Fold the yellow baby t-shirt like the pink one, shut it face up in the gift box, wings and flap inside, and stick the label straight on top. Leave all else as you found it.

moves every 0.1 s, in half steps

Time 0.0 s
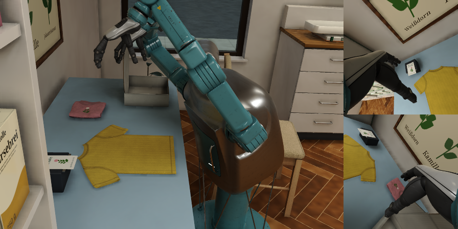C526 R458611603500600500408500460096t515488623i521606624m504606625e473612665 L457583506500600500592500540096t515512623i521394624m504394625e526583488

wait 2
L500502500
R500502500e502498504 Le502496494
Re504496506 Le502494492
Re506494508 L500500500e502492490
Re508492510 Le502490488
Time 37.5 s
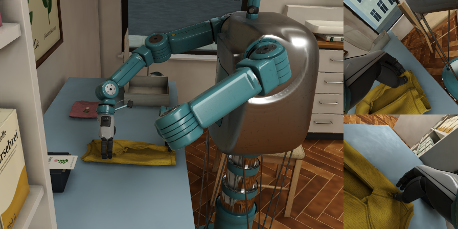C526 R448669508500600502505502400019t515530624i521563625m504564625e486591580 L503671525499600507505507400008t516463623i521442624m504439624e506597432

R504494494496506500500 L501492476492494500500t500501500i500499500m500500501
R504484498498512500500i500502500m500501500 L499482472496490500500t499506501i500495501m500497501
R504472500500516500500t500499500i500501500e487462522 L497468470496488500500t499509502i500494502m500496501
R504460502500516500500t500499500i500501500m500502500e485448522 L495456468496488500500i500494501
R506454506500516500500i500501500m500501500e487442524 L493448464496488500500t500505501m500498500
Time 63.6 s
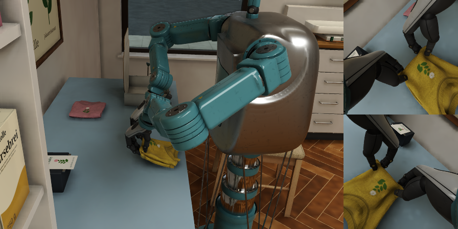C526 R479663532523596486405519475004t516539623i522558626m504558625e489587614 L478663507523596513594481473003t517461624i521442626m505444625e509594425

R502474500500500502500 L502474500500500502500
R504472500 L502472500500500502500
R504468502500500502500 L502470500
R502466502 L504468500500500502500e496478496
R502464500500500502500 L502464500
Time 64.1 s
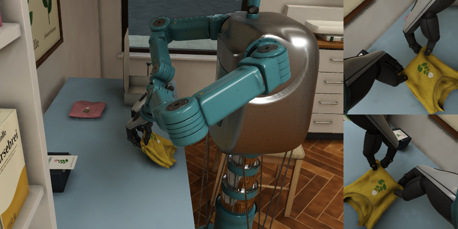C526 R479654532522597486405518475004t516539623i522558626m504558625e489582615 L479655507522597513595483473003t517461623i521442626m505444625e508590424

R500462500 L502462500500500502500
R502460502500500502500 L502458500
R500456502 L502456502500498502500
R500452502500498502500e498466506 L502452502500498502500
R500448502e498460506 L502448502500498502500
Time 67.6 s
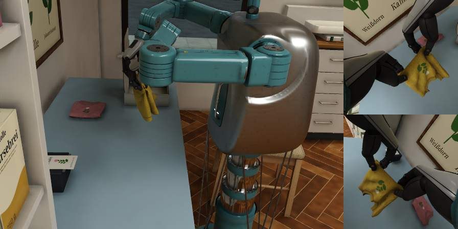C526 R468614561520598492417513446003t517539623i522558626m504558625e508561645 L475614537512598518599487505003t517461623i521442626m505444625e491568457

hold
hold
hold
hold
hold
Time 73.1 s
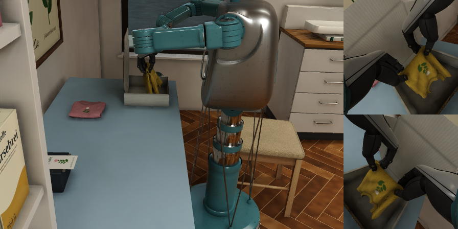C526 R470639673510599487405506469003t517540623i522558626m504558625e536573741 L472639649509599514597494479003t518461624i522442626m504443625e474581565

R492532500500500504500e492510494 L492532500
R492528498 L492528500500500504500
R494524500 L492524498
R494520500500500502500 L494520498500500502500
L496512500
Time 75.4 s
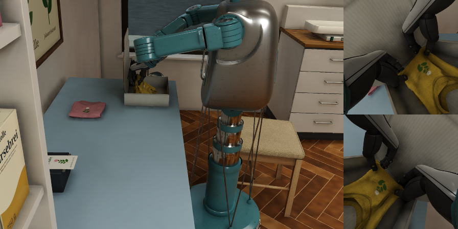C526 R458656672494599486405490469003t517540623i522558626m504558626e531585736 L459656648492599513597510479003t518461623i522442626m504443625e477590566

R492536500500500510500 L494536500500500510500
R494534500500500508500 L496536500500500508500
R498536500500500506500 L496534500500500506500
R498532500 L500532500e506512508
R500528500500500502500 L500526500500500502500
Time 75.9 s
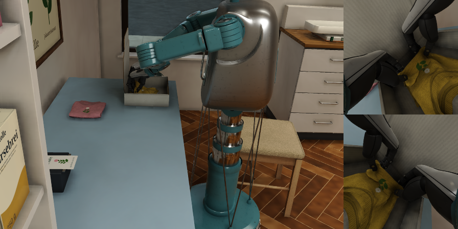C526 R456665672488598486406484469003t517540623i522558626m504558626e532593734 L457665648487598513596516479003t518461623i522441626m504443625e479595568

R500522500500500502500 L500522500
R502520500 L500520498
R502516500 L502518498
R502512502 L502514500
R500508502 Lt500483494i498515495m500507497
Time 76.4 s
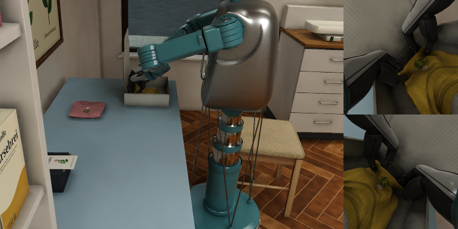C526 R456669672487598486406483469003t517540623i522558626m504558626e533597733 L457670648486598513596517479003t518461623i522441626m504443625e480598569

Lt500480491i498517493m500509496
R500502500 Lt501476489i498520491m500510495
Lt502473487i498522490m501511495
Lt502470484i499524488m501512494
Lt502467482i496526487m501513493
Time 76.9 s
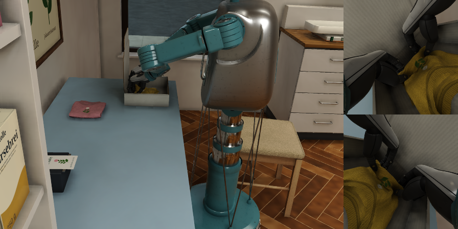C526 R456670672487598486406483469003t517540623i522558626m504558626e533597733 L457670648486598513596517479002t519461623i527443626m505444625e480598569

Lt501466481i492524488m500514493
Li497526487
hold
R504500500500500496500 L506504498500500496500
R514500500500500490500e492480504 L514502498500500490500i498527487
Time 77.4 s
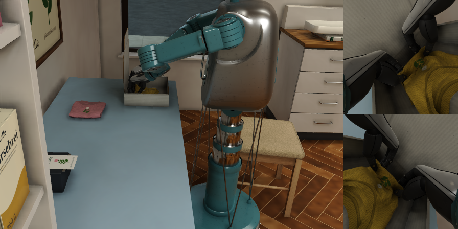C526 R457670672489598486406485469003t517540623i522558626m504558626e533596733 L458670648488598514597515479002t516460623i521442626m503444625e480598569

R520500500500500486500e490474504 L520502498500500486500
R520500502500500486500e490474504 L520500500500500484500
R518498502502500484500e488476502 L520502500500500484500
R516500502502500484500e486476500 L518502500500500484500
R512500500500500484500 L514500500500500484500
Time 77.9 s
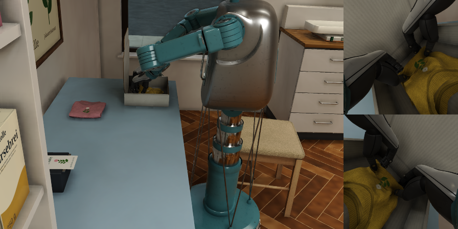C526 R462670673502599487405498469003t517540623i522558626m504558626e530590733 L463670648501599514598502479002t516460623i521442626m503445625e479598568

R510500500500500484500 L512500500500500484500
R508498500500500484500 L510502500500500482500t504466481
R506498500502500484500 L506502500500500482500
R504500502502500484500 L504500498500500484500
R502500500500500484500 L502500498500500484500
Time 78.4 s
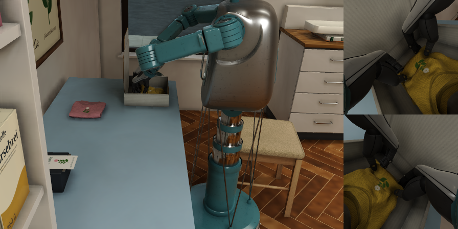C526 R465669673516598487406512469003t517540623i522558626m504558626e525585732 L466670648515598515597488479002t516460623i521442626m503445625e479597566

R500500500500500488500
R498500500500500498500 L500502500500500498500t504465481
R498500500500500506500 L498502500500500504500
R496500500500500508500 L498500500500500508500e500494506
R494500500500500510500 L494500500500500510500
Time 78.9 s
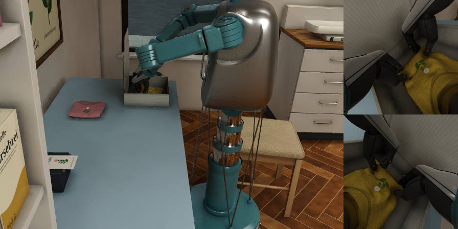C526 R464669673516598487405511469003t517539623i522558626m504558625e525584731 L465669648514598515597489479002t516460623i521442626m503445625e479596566

R490500500500500510500 L490500500500500510500
R490502500500500510500 L488502498498500510500
R486500500500500510500 L484502498498500510500t504468483i499525488m501512494
R484500500500500510500 L482502500500500510500t504467483i499526488
R480500500500500510500 L480500500500500510500t504465481i499527487m502513493
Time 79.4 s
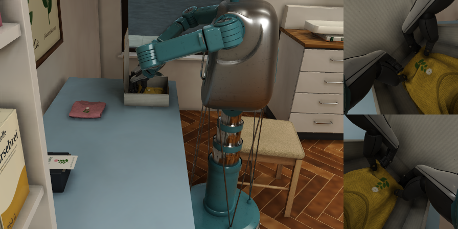C526 R460669673507599487405503469003t517540623i522558626m504558625e526587731 L461670648506599514598498478002t516460623i520442626m503445625e479596567

R484500500500500508500 L484500500500500508500
Lt503470486i499523490m501511495
Lt502477490i500518492m499509496
Lt500483494i499514495m499507497
R498500500
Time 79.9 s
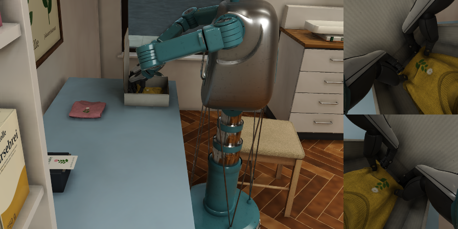C526 R459669672504599487405500469003t517540623i522558626m504558626e526588731 L460670648503599514598500478003t517461624i522442626m504444626e479596567

hold
Li499515494
hold
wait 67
R496500500498500508500 L496500498498500508500
R494500500498500516500 L492500498498500516500
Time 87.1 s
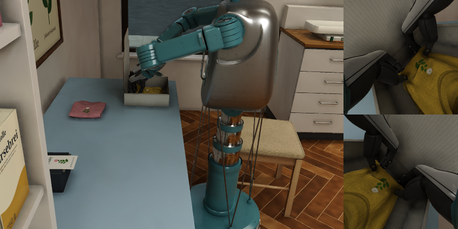C526 R458669672502599487405498469003t517540623i522558626m504558626e527589731 L459669648501599513598502479003t517461624i522443626m504444626e479596567

R494500500500500518500 L494500500500500518500
R496500500500500518500 L496500500500500518500
R496498500500500514500t500511497i499491497m500495498 L498498500500500514500t500487495i498511496m500505497
R498496502500500508500t499501500i499497499m500499499 L498498500500500508500t499496499i498505498m500501499
R498496500500500506500t499492501i500504500m500504500 L498496500500498506500t498507500i499496499m500494499
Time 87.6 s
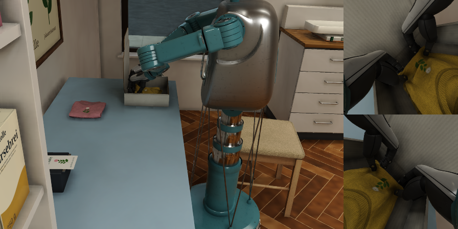C526 R456669672489598486406486469004t516539624i521558626m504558626e531594733 L458669648488598513597515478003t517462624i521442626m504444626e480598568

R500496500500500506500t499495501i500501500m500502500 L500496498t498503500i500500499m501498499
R500496500t499490500i500507499m500507499 L500496500500500504500t498508500i500494499m501493499
R500496500500500502500t499496500i500502500m500503500 L500496500t499504500i500497500m500498500
R500496500500500502500t500493500i500506500m500507500 L500496500t499510499i500492499m500493500e496492504
R500496500500500502500t500498500i500502500m500503500 L500496500500500502500t500503500i500498500m500498500
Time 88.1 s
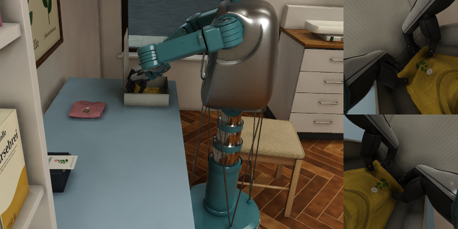C526 R456668672486598486406482469020t515529624i521564626m504564625e533595733 L457668648485598513596517479018t515470624i521437625m504437625e480597569

R500496500500500504500t500494500i500507500m500508500 L500496500500500504500t500506500i500494500m500493500
R498494500t500499500i500502500m500503500e500496502 L498496500t501502500i500497500m500496500
R500494500498500502500t500493500i500506500m500508500e500494502 L500494500500500502500t501506500i500493500m500493500
R500494500i500504500 L500492500m500494500
R500490500m500503500 L500490500500500502500
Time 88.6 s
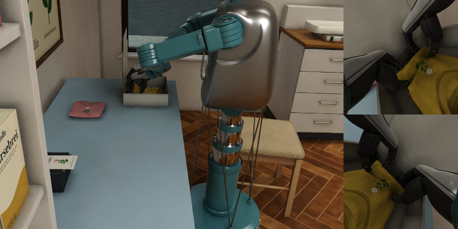C526 R456666672484598485407480470034t515523624i521571625m504573625e534595734 L457666648483598513596520479034t515477624i521429625m504428625e479596569

R500486500 L500486500m500498500
R500480500 L500480500
R500476500 L500474500
R500470500 L500470500
R500468502i500501500 L500470500t500501500
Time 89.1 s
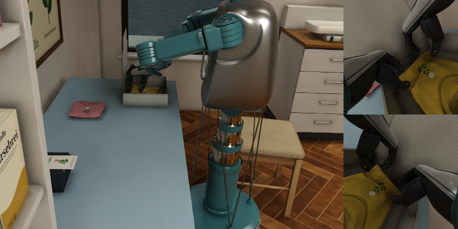C526 R456660672484598485407480470037t515521624i521573626m504573625e534592735 L457661648482597513596520479037t515479624i521427625m504427625e478594568

R504472506502496498500 L502472494498504498500
R508474512502490498500t500499500 L508474488498510496500i500499500
R510472516502486496500 L512470484498514494500t500501500e487466470
R512468520502486492500t500499500i500501500m500501500 L514468480498516492500t500501500i500499500m500499500
R513464524502484492500 L515464478498516492500
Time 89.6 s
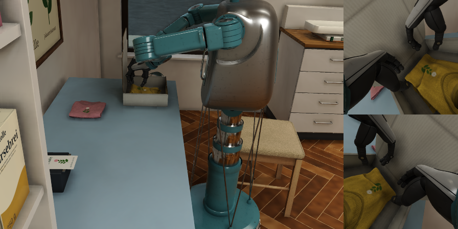C526 R458653676488598486409484462039t515520624i521574626m504574625e534582739 L460653645487598513594516470038t515480624i521426625m504426625e475587562

R513462524502482492500t500499500e498426508 L517462476500516492500t500501500i500499500
R513462524502482492500 L519464478500516492500
R511464524502486492500t500499500i500501500m500501500 L515466478498516492500t500501500m500499500
R509472522502488494500e510466506 L512470482498514494500
R508476516500488494500 L510476486500512496500
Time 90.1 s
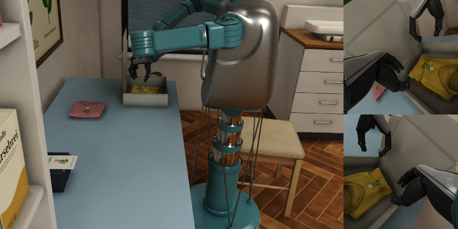C526 R462644682496599487415490449041t515519624i521575626m504575625e535566740 L464644639495599514590510457040t515481624i521425625m504425625e474580552

R506486508 L506486492
L502496496500502498500
L500500500
hold
hold
hold
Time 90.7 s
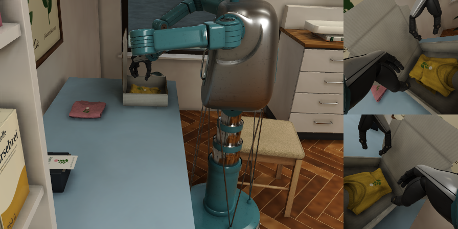C526 R463642683498599486416491446041t515519624i521575626m504575625e536565741 L465642638497599514589509454041t515481624i521425625m504425625e474578550

hold
hold
L500502498
hold
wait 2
R496510490498500506500t500502500i500499500 L496510512502500506500t500499500
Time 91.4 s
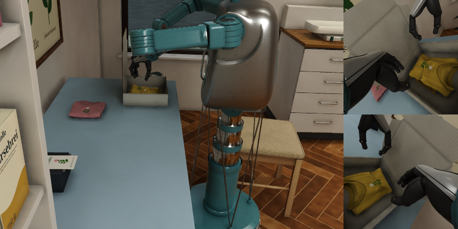C526 R462642683498599486416491446041t515519624i521575626m504575625e536565741 L465642638497599514589510455041t515481624i521425625m504425625e474578550

R492520480494502512500t501509499i499494499m500497499 L489520522506498512500t501492499i500504500m500502500
R493526476490502512500t500503500i500497500m500498500 L489528524508498514500t500498500i500501500e501526522
R493526476490502512500t500504500i500495500m500495500 L489528522508498514500t500496500i500504500m500507500
R490528480490502514500t500503500i500496500 L492528520508498514500t500498500i500504500m500505500
R490530482490502514500i500495500m500493500 L490528518508498514500t500494500i500507500m500506500
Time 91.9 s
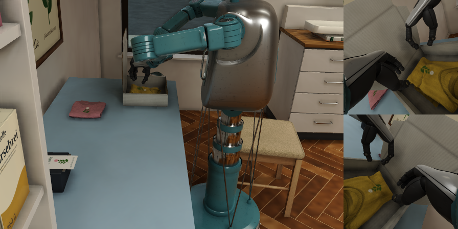C526 R460649677486597478417477449029t515525624i521569625m504570625e535574740 L462649644484597520587523457030t515476624i521430625m504431625e475585555

R492530486490502514500t500504500i500495500m500495500 L490530516508498514500t500492500i500506500m500505500
R492530488492502514500t500506500i500495500m500493500 L492532512508498514500t500495500i500506500m500507500
R492532492492502514500t500508500i500495500 L492532508508500514500t500495500m500505500
R492532494492500514500t500504500i500495500m500495500 L492532506508500514500i500504500m500505500
R490534496494500510500t500503500i500495500m500495500 L490532504506498510500i500504500m500505500e510524508
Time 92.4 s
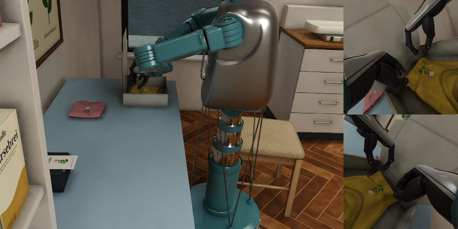C526 R457657674475592471420463452014t516533624i521561625m504562625e539590740 L459658647472592526584537460015t516468624i521438625m504439625e478595557

R490536496t500503500i500495500m500495500 L490534504t499497500i500504500m500505500
R490536496t500508498i500495498m500498499 L490532502i500504500m500503500
R490534498t501519493i499488495m500495497 L492532500t500497500
R492532498t499500500i500499500m500499500 L492532500t501494498i499504499m500503499
R492530500t501505498i500496499m500497499 L490532500t500499500i500501500m499500500
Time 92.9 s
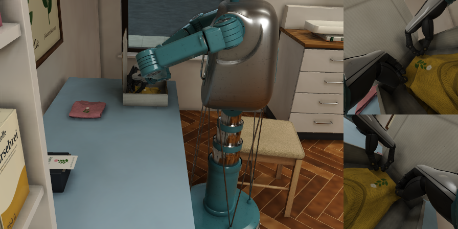C526 R455666673474592470421462452000t515541622i521554624m504557624e537596736 L456666647471592527584538461004t516463623i521443625m504443625e480600559

R492528500t501504499i500496499m500498500 L490528500t500496499i500503499m500502499
R492524500t500495502i500503501m500501501 L492526500t501490497i500507498m500503499e502508506
R492518500t500499501i500500501m500501501 L494520500t501486495i499510496m501505498
R494514502t501505499i500496499m500499500 L494514500t501489496i499507497
Lt501495498i500504498
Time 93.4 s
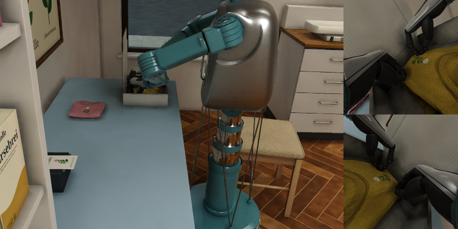C526 R453671673474592470421462452000t516543622i521553624m504556624e535599733 L454671647471592527584538461000t515456621i521447624m505447623e481602560

Rt500503499i500498499 Lt501498499i500503499m500500501
Rt500499500m500499500 Lt501500501i500502500m500499501
R500500500t500498501i499500500m500500501 Lt500501501i500501500
R502494500t500498501 L500494500t500502501i500501500
R504484500t500497501i500501501 L504484498t500502501i500501500
R506468502 L506470498t500503501i500500501
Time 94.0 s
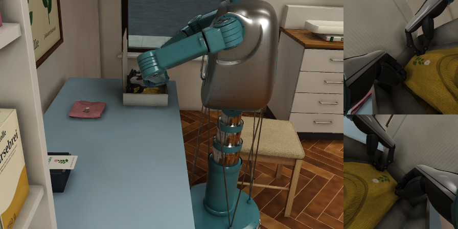C526 R454669673474592471421462452000t515540623i521554625m504555625e535598734 L455669647471592527584538461000t515459623i521447625m505447624e481602560

R508456504 L510456498t500503501m499499501
R512444504 L512444496e486466488
R512442504t500497501i500503500m500502500 L512442496t500504501i500496500m500496501e486462490
R508460502 L508460498
Rm500502500 Lm500497500
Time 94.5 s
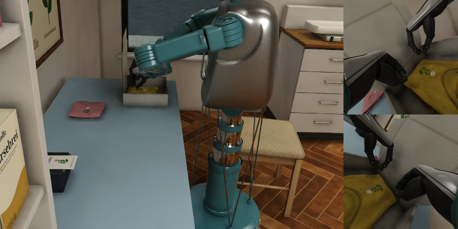C526 R456657674474592471421462452004t515537624i521557625m504557625e539591739 L458657646471592527584538461005t515463624i521443625m504443625e478595557

hold
R500500502
hold
hold
R504490496500502500500t500499500m500501500 L502494500502500498500
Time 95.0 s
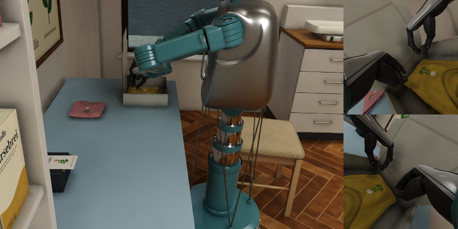C526 R456657674474592471421462452005t515537624i521557625m504557625e539591739 L458657646471592527584538461006t515464624i521442625m504442625e478595557

R506480494500506500500i500501500 L504490500504500496500t500501500
R510472494502508500500t500499500 L504486498506500494500
R512470494502508500500t500499500m500501500 L506486498506500494500i500499500m500499500
R512466494502508500500i500501500 L506486498506498494500
R512464492502508502500t500499500i500501500m500501500 L506484496506498494500t500501500
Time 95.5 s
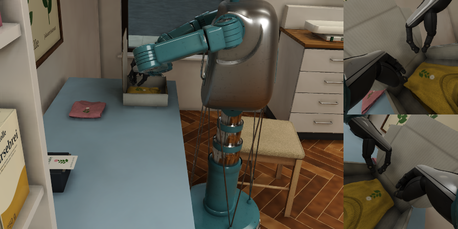C526 R459649672472592474418463457008t515535624i521558625m504559625e544594741 L459654646476592532586535463008t515464624i521442625m504442625e478594554

R512460492502508502500 L504482494508498492500
R512458490502508500500t500498500i500501500m500501500 L506482494508500492500m500499500
R510456488502510500500 L506482494508500492500
R510454488502510502500i500501500m500501500 L508482494508498492500t500501500i500499500
R508450490502510502500i500501500m500501500 L506482492508498492500e498490482
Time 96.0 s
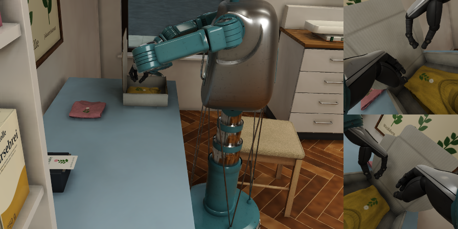C526 R462637670469592478415462464011t515533624i521560625m504560625e547594742 L461649645482591538589532467009t515466624i521441625m504441625e478593550

R506448490502512500500t501498500i500502500m500502500 L506480490508498492500m500499500e498488480
R502444488502512500500 L506480488510498490500i500499500e501490476
R500440484502512502500t500498500i500502500m500502500 L506480488510498490500t500501500i500499500m500499500
R500436484504512502500i500502500 L504480488510500490500
R502432484504512500500t500498500i500502500m500502500e470476493 L504480486510498490500t500502500i500498500m500499500
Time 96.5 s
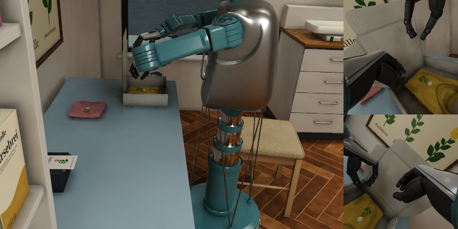C526 R462621667466593484411462473016t515531624i521562625m504562625e543591741 L463643642489588546592527470012t515467624i521440625m504440625e478590543

R502430484504512500500i500502500m500502500e466470493 L504480482516494490500m500499500
R502428482504512500500t500497500i500502500m500503500 L505480478524488491500t501502500i500498500m500498500
R500428484502512500500t500498500i500502500 L505480472526486491500
R500430484502512500500t500498500i500502500m500502500 L507480466526486491500t500502500i500498500m500498500
R500434486504514500500i500502500 L507482462528486491500m500498500
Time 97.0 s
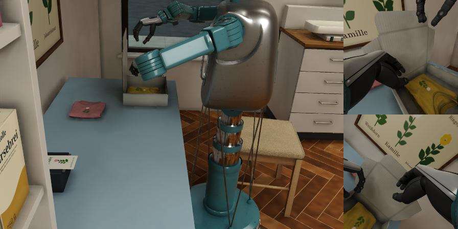C526 R462603663464593491409463482022t515528624i521565625m504566625e534584738 L464638635491578562596523486017t515469624i521437625m504437625e482593532

R500438486504514502500t500498500m500502500 L507482460528484491500t500502500i500498500m500498500e529512447
R498442488502512502500m500501500 L505482458528484491500
R492446490502510500500 L505482458526486491500t500502500i500498500m500498500
R478450489502510500500 L505484458526486491500
R464454489500508500500 L505486458528486491500t500502500i500498500m500498500
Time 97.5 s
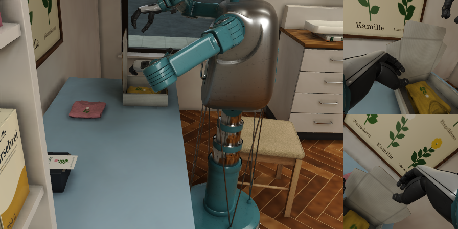C526 R459588660463593496408462491025t515527624i521566625m504567625e524577731 L465632625487561578599515504022t515472624i521435625m504435625e491597518

R456466491500506500500 L505488460528486491500
R454480495500506500500e477482477 L505490466526486491500
R450494495 L503490470524486497500
R448500497 L501492472522486501500
R456508497 L499494474522486503500e536526481
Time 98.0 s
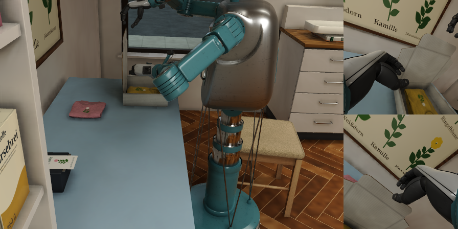C526 R447585659463593497407463494025t515527624i521566625m504567625e517573725 L466629617479543588598508519024t515473624i521433625m504434625e500600509

R466510499 L497496476522486503500e540532483
R482512500 L495496476520486504500e540532487
R494514500 L493494478520486504500e536528491
R500516500 L492496480520486502500e536528493
R500516500 L490496480518486502500e534528495
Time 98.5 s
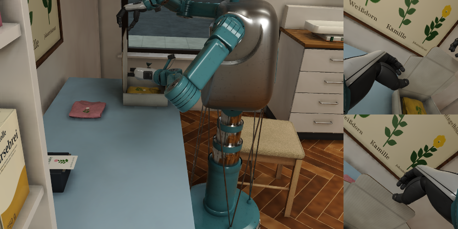C526 R443588659463593497408462494025t515527624i521566625m504567625e516575724 L464627611467525591594506533024t515473624i521433625m504434625e510608506

R500518500 L490498482518488502500e534528497
R500522500 L490498484516488502500e536530501
R500522500 L490496488516490502500e546538505
R502522500 L488498486516490502500e554546509
R500522500 L488500486514490502500e558546513
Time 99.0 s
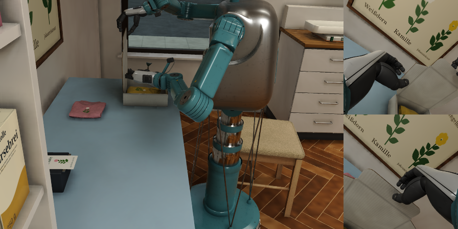C526 R443594659463593497408462494025t515527624i521566625m504567625e517578724 L460626607458512590591502542024t515473624i521433625m504434625e521617506

R500522500 L490500488512490502500e556544517
R500518500 L492500490512492502500e552538519
R500518500 L492502490510492502500e544534519
L494500494506494502500e528520513
hold
